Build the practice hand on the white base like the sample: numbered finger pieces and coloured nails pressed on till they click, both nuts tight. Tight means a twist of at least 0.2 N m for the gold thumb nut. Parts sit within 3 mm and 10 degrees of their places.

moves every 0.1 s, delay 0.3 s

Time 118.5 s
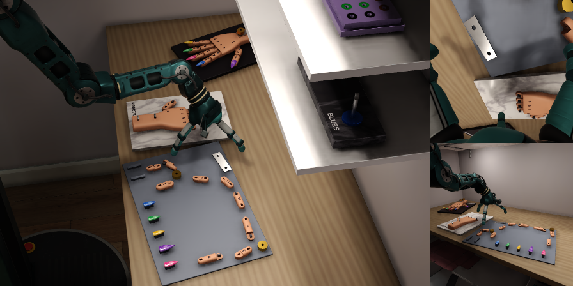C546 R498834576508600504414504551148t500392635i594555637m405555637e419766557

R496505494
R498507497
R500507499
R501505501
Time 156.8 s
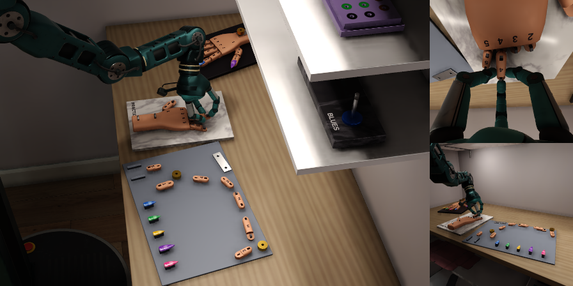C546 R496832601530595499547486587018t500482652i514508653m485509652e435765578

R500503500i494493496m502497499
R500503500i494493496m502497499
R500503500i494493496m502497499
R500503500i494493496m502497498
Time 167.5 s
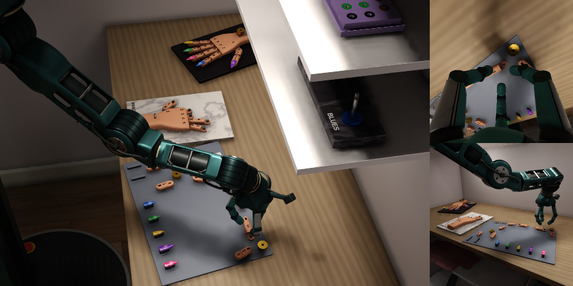C546 R525830498501600497426498433036t500473653i523513653m478513653e451766515

hold
hold
hold
R500507501
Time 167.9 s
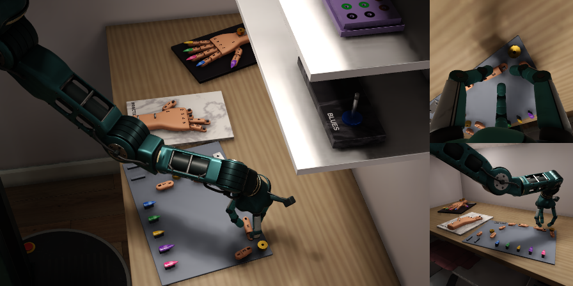C546 R525832498501600497426498433036t500473653i523513653m478513653e451771515

R500512501
R500514501
R500512500500501500500
R500510500
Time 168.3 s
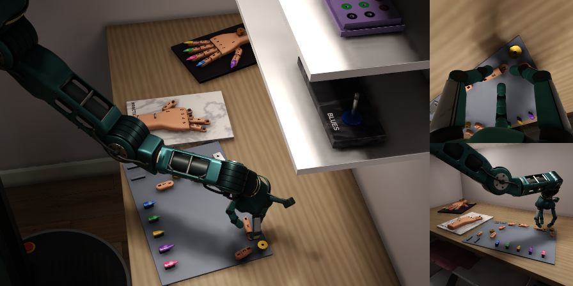C546 R525834499501600497426498433036t500473653i523513653m478513653e451771515

R501507500
hold
R500501500
hold
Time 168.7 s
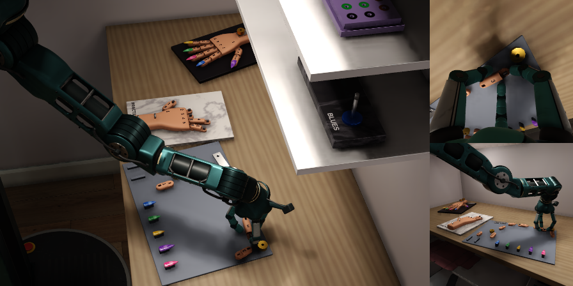C546 R525838499500600497425498434036t500473653i523513653m478513653e452770515

Rt500505500i495497500m505497500
hold
Rt500505500i495497500m505497500
Rt500505500i495497500m505497500
Rt500505500i495497500m505497500
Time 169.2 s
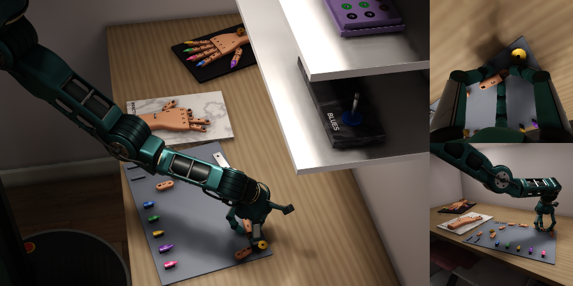C546 R525839499501600497425498434029t500477653i520511653m481511653e452770515

Rt500505500i495497500m505497500
Rt500502499i497498498m503498498
Rt500505497i493496495m508496495
Rt500506497i492495495m508495495
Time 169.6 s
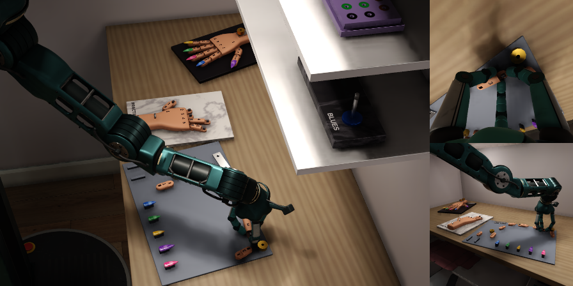C546 R525839499501600497425498434021t500481653i516509654m484509654e452770515

Ri493496497
R500498501t500505498i497498499m507496497
R500494501
R500489500t500504498i499500500m505496497
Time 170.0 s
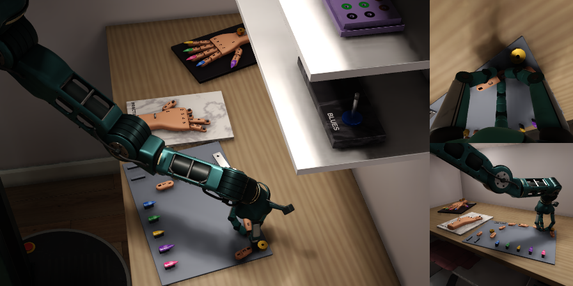C546 R525839499501600497425498434018t500481652i513508651m485509652e452770515

R500484499m505496497
R500485500m505496497
Rm505496497
Rm505496497
